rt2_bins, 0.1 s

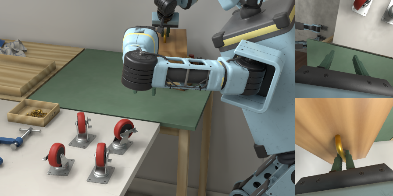R 518 -303 1054, 18 -54 -82, 95 31 0, 12. L 434 146 988, 0 0 -100, 99 11 0, 58. Base. Camera -161 1634 1748, 33 -84 -44, -93 -37 1

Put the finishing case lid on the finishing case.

0 122 126 128 128 128 118 255 128 128 128 128 128 128 122 128 128 128
